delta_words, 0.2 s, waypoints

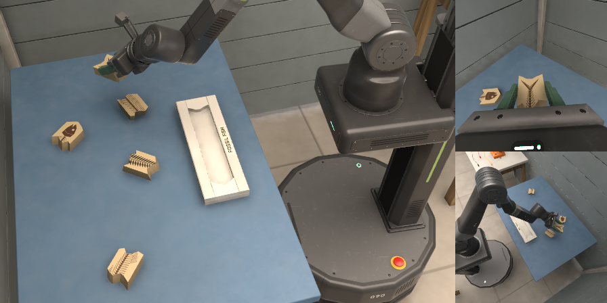R -288 956 1086, -65 63 42, 52 -3 85, 55. Base. Camera 1112, 0 77 64, 100 -1 0

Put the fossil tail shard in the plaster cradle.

R right 44 down 12 near 14 tipaway 1 cw 9 tipleft 2 close 10
